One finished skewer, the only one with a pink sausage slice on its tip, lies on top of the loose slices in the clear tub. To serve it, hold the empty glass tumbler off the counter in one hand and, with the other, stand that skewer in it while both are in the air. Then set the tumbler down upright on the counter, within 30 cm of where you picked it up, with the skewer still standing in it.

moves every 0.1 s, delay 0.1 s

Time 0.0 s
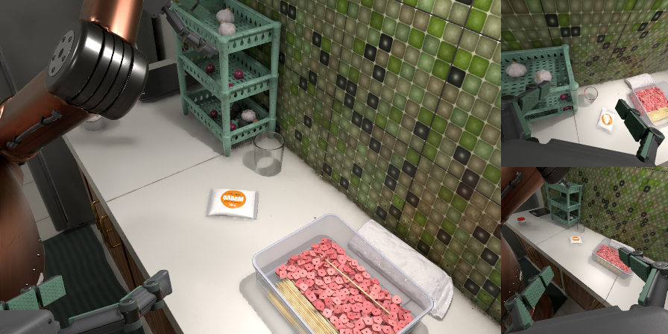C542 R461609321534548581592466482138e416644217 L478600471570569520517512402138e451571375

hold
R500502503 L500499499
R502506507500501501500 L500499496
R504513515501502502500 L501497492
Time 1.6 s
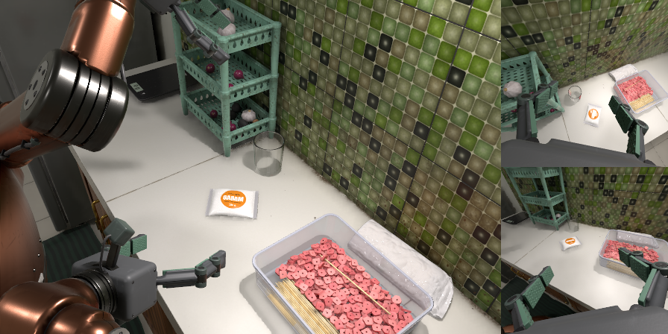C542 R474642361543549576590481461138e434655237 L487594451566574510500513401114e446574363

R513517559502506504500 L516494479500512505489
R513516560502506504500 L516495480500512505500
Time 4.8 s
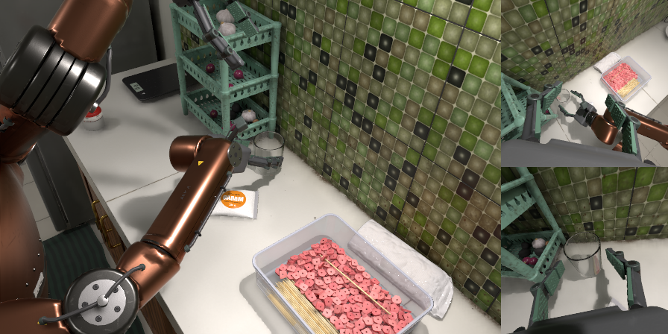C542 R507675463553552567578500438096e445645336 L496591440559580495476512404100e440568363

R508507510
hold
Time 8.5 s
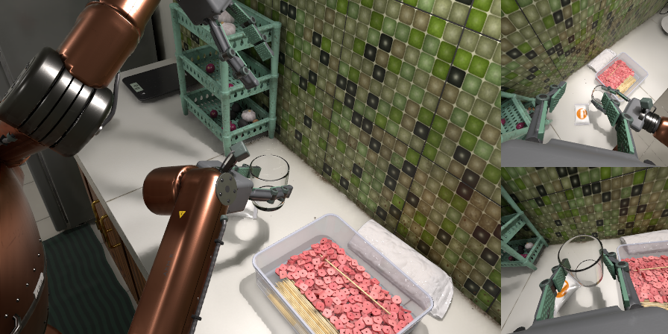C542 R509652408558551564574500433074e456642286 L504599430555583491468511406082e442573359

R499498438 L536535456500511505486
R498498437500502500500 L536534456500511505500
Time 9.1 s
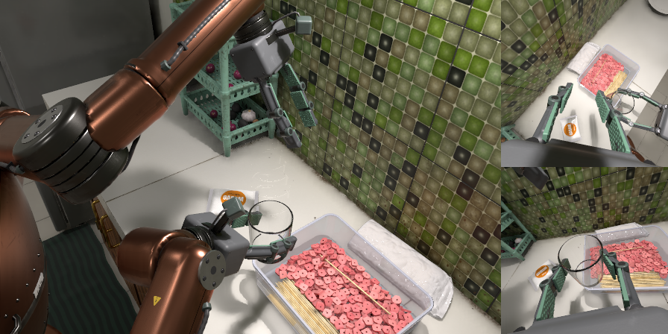C542 R509652375560551561571500430074e448645257 L523617407544588482449508415055e446586353

R499498437500502500500 L536535457500511504487
R499499441500502500500 L535536458500510504500
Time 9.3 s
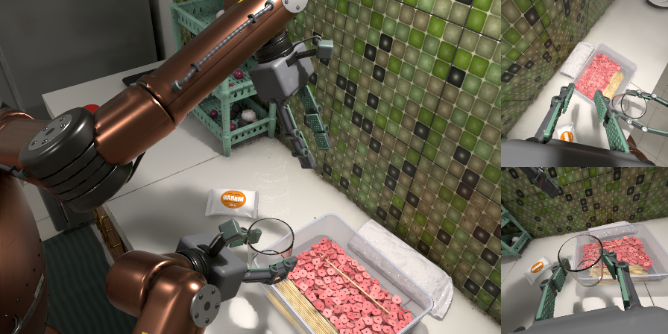C542 R508652364561551561571500429074e443646248 L530624399540589479443507418047e447589352

R499498446500502500500e470498460 L534538459500510504490
R499498458e475497469 L532541461500509504500
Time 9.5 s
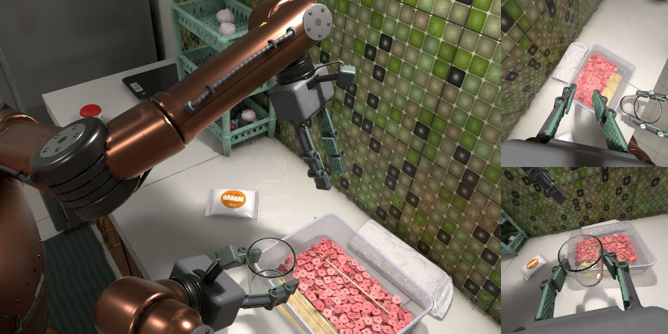C542 R508652354562551560570500428074e438646239 L536630392536591477437505422039e449592352

R500498469 L531545464500508503494
R500500483 L529547466499507502500
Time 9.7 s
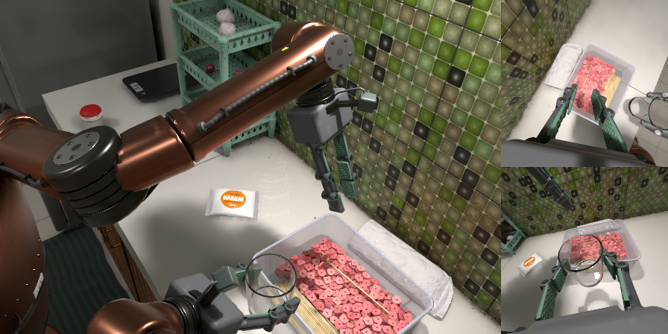C542 R508652346562551559569500428074e433646233 L542638385532592476433503426034e451596353

R500499492 L529550468499507502495
L527550470499506502500
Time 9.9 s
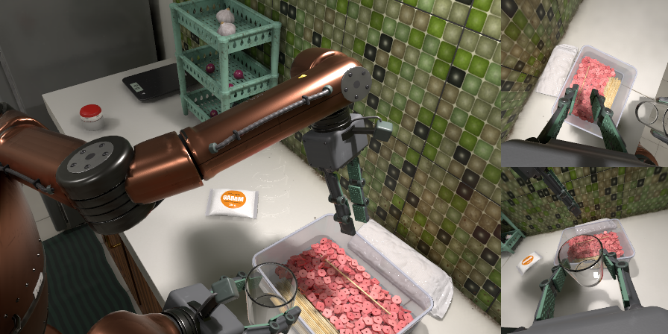C542 R508652343562551559569500428074e431646230 L547646379529592474430502429029e453601353

L525549473500505501496
L520546478500503501500
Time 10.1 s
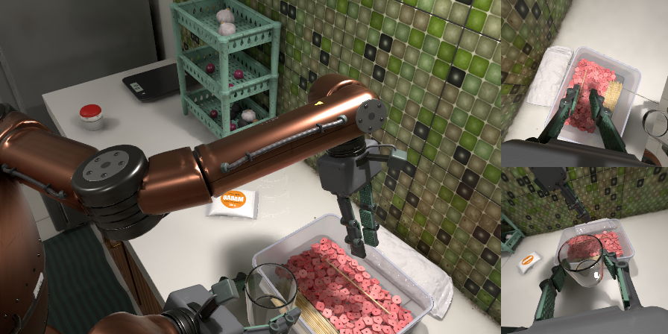C542 R508652343562551559569500428074e430646230 L552655373526593473427500432025e456606355

L516540483500502500500e507519504
L510530489
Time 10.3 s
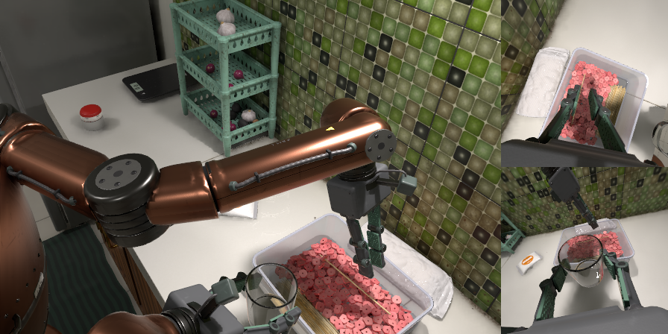C542 R508652343562552559569500428074e430646230 L556664369524593472426500433022e458610356

L506519494
L502509497
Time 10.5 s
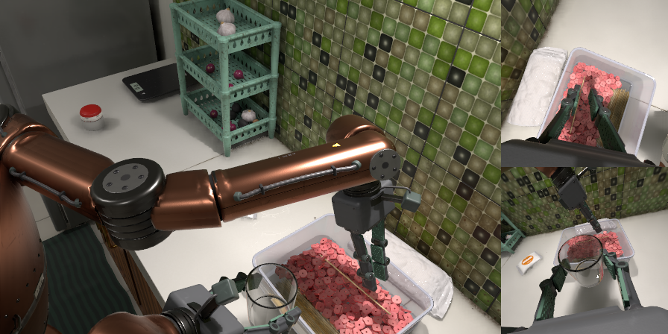C542 R508652343562552559569500428074e430646230 L558669367524593472425500434022e460613357

L501503499
hold
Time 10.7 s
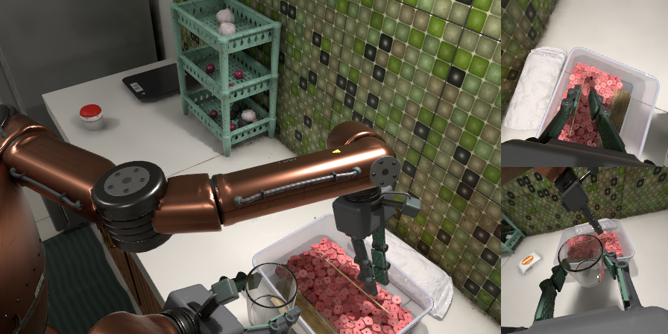C542 R508652343562551559569500428074e430646230 L558671366524593472425500434022e460614357

hold
hold
hold
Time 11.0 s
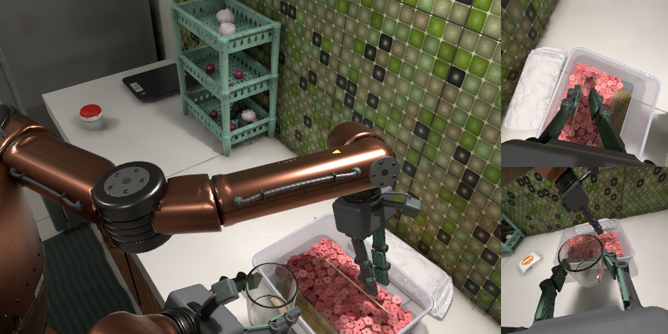C542 R508652343562551559569500428074e430646230 L558671366525593472425500434022e460615357

hold
L499499501
L499498501
hold
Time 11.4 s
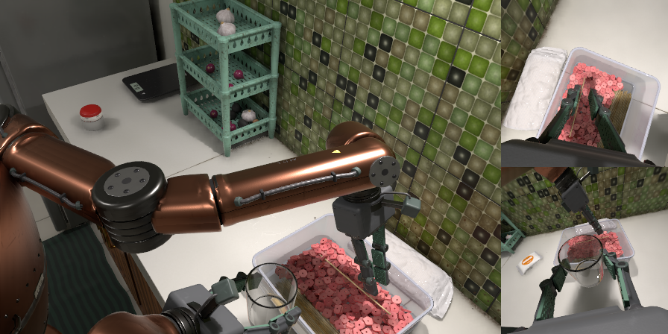C542 R508652343562551559569500428074e430646230 L558671367525593472425500434022e460614357

hold
hold
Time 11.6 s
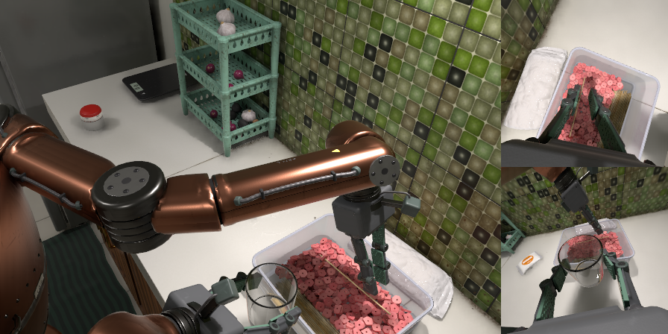C542 R508652343562551559569500428074e430646230 L558670367525593472425500434022e460614357

hold
L500502499
L502505498500500500496
L504511495
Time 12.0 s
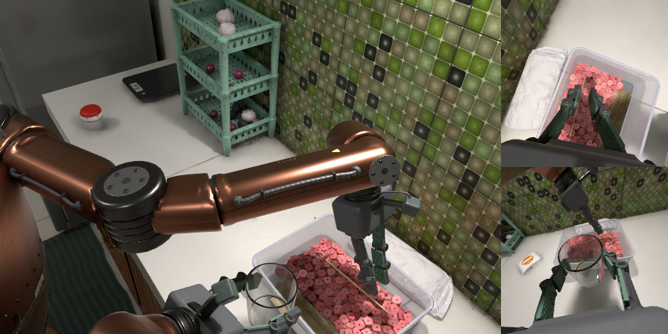C542 R508652343562551559569500428074e430646230 L558671367525593472425500434022e460614357

L506515494500500500494
L506519493
